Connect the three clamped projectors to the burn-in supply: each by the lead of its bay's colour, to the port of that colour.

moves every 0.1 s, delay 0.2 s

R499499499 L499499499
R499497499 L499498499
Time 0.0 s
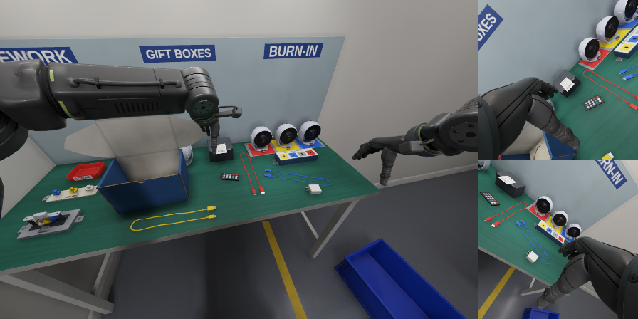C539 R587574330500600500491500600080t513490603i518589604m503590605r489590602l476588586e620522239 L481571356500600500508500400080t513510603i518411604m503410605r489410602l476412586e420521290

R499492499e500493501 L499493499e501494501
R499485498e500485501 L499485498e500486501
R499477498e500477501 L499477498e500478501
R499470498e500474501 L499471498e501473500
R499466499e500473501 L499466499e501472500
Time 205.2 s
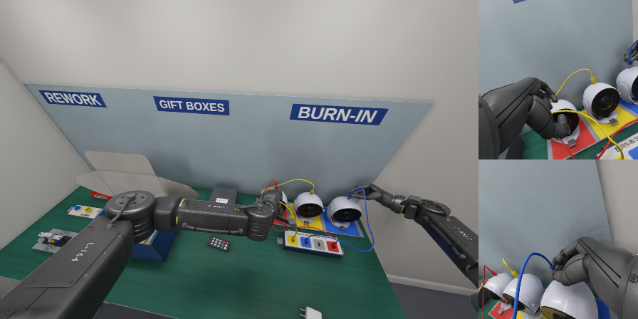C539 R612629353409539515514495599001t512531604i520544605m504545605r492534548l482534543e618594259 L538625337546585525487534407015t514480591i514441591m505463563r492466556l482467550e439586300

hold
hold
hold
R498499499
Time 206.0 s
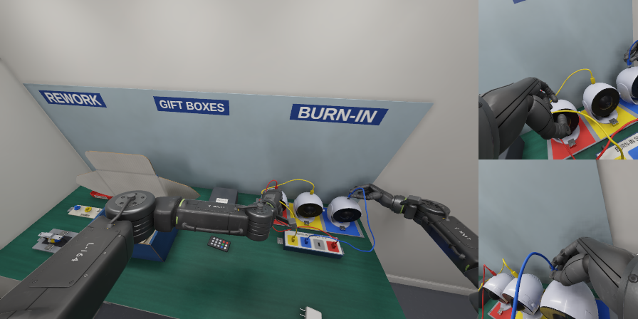C539 R612629353409539515514495599001t512531604i520544605m504545605r492534548l482534543e618594259 L538625337546585525487534407015t514480591i514441591m505463563r492466556l482467550e439586300

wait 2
R499499498
R499500498
R498502498
R498503498
hold
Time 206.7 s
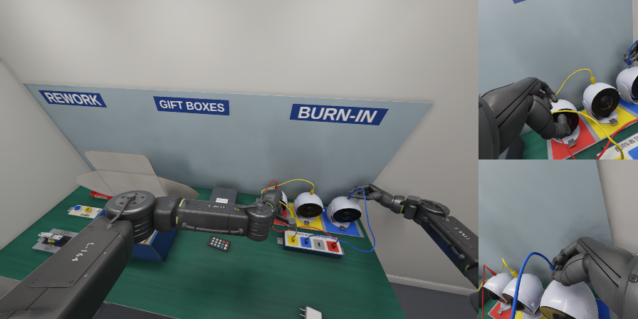C539 R612629353409539515514495599001t512531604i520544605m504545605r492534548l482534543e618594259 L538625337546585525487534407015t514480591i514441591m505463563r492466556l482467550e439586300

R499501498
hold
hold
hold
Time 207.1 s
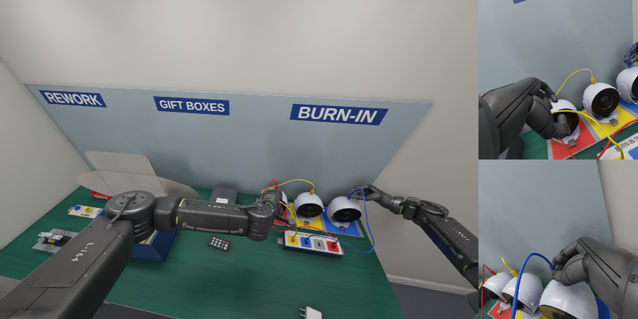C539 R612630353409539515514495599001t512531604i520544605m504546605r492534548l482534543e617594259 L538625337546585525487534407015t514480591i514441591m505463563r492466556l482467550e439586300

R498501498t504529485i496484493m500486492r500501500l500501500
R498501497t508542469i493476486m499478485l500501501
Rt510547459i492472481m499475481l500501500
R499503496500503500500i492471481m498474481r500501500
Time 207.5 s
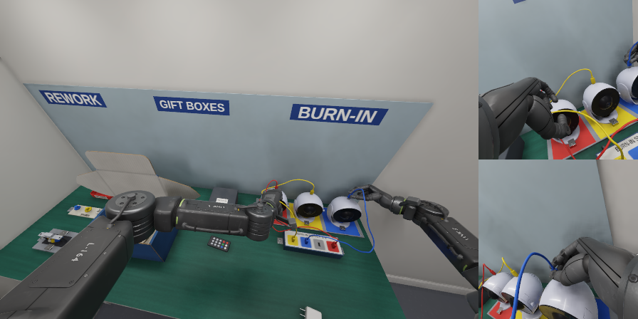C539 R612630353409539515514495599000t512532604i519544606m504545605r492535548l482535543e617594260 L538625337546585525487534407015t514480591i514441591m505463563r492466556l482467550e439586300

R499503496500506500500
R498504495500508500500r500501499
R498505495499508500500
R498506495499508500500
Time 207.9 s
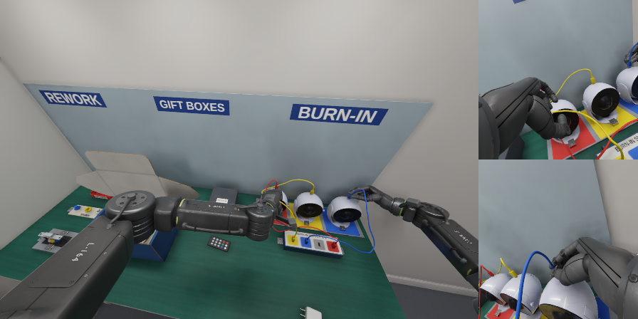C539 R612630352410539519518495598000t513534603i521543605m505546605r492536548l482535543e618594257 L538625337546585525487534407015t514480591i514441591m505463563r492466556l482467550e439586300

R498507495499507500500
R498507496499505500500t510546460m497472480
R498508496499504500500
R498508497
